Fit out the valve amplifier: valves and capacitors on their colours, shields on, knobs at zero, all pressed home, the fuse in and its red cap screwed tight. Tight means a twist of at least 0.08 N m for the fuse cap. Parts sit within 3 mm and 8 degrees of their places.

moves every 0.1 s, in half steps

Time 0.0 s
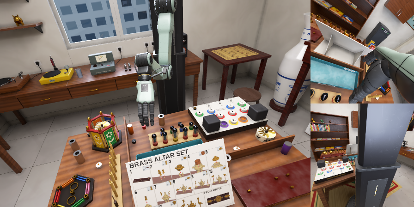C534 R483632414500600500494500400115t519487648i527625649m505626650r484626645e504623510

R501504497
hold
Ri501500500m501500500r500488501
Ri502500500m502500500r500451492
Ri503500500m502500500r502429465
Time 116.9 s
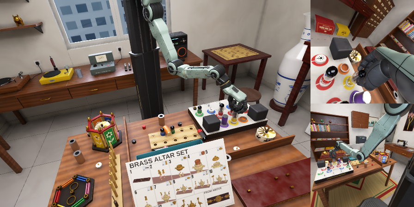C534 R608669456503600496576495435021t519537648i530575650m507578650r486551567e524627537

R497522499
R499512498
R501510497
hold
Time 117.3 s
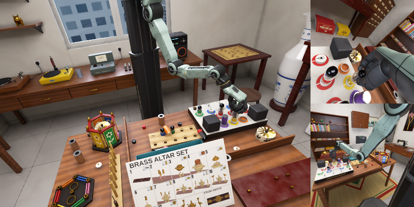C534 R608669456503600497576496435021t519537648i530575650m507578650r486551567e524627537

hold
hold
R494508497t503526491i498487496m500487495
R495506496t501508498i500496499m500496499
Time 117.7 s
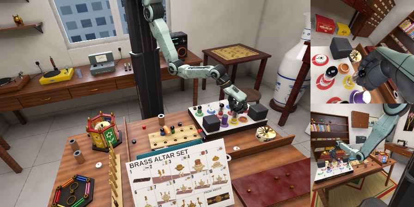C534 R608669456503600497576496435021t519537648i530575650m507578650r486551567e524628537

R497504499t500499500i500501500m500501500
R499504498
R499504498t500499500m500501500
R496500497i500501500m500501500
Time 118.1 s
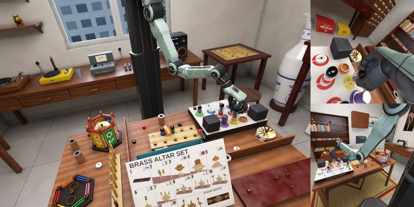C534 R608669456502600497576496435025t519534649i531577650m507579650r486551567e524627537

R496486497t500497500i500503500m500503500
R496470497t500493500i500508500m500508500r500498504
R483452498500502500500t500491500i500509500m501508500r501497507
R462446497500504500500t500494500m501505500r501498509
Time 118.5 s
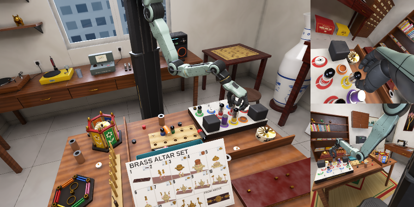C534 R605661456502600497575496434040t519527649i531585650m507587650r486549572e524627536

R432468495500506500500i500503500m501500500r500499507
R409494494503506501500r500500506
R395516494503508501500
R392526494503508501500t501500500
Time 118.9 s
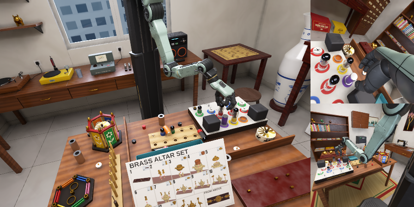C534 R585660455502600497571496430042t519526649i531587650m508586650r487549579e515632540

R392530494503508501500
R394528493503508501500
R395528494502508504500
R392530494502508504500
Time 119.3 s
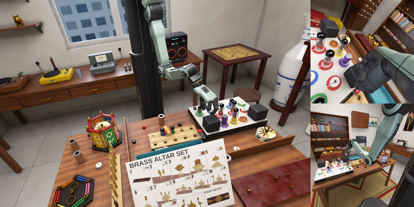C534 R562665454501600498567498426042t520526649i531587650m508586650r487549579e505636547

R393530495501510502500
R395532494501510502500
R397536493503508501500
R399538493503508501500
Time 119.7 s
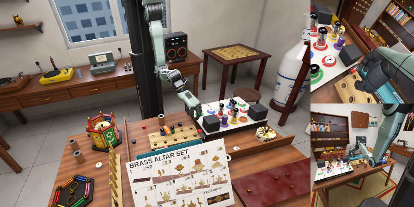C534 R539672453502600499562498421042t520526649i531587650m508586650r487549579e497638553

R400540494501508502500
R400540494502508504500
R402540495502508504500
R411536495501508502500
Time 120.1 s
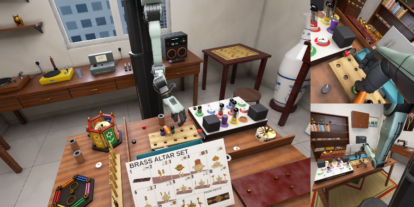C534 R516680452501600500557499418042t520526649i531587650m508586650r487549579e492639557

R436530495501506502500
R463520495
R488510495
hold
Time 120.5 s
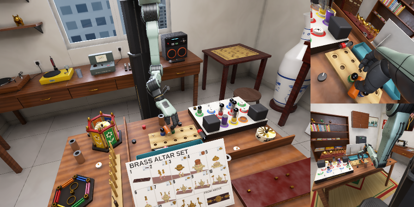C534 R507682452501600500555499417042t520526649i531587650m508586650r487549579e491639557

hold
hold
R499504498
hold
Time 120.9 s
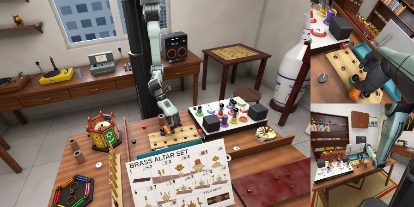C534 R509683452500600500555500417042t520526649i531587650m508586650r487549579e491639558

R494506497
R494506497
hold
hold
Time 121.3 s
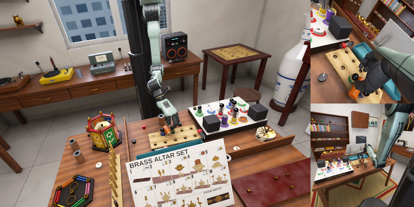C534 R508683452500600500555500417042t520526649i531587650m508586650r487549579e491639558

hold
hold
R504512498t500503500i500496500m500496500
R504524498t500505500i500495500
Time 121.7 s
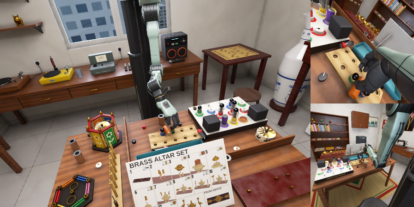C534 R508684452500600500555500417039t520527649i531585650m508584650r487549579e491639558

R503536496t500501500i500499500m500499500
R500542496500502500500t500509499i500496499m500496499r500500499
R498538496t499500500i500499500m500499500r500500501
R499528498t500503499i500497499m500498499r500500501
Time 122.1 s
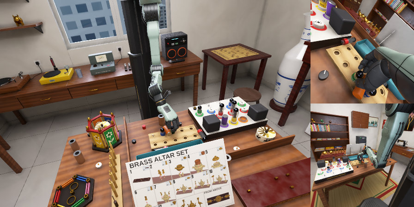C534 R508692452500600500554500416030t519532648i531581650m508581650r487549579e491639558

R499516498t500498500i500501500m500501500
hold
Rt500499501i500501501
hold
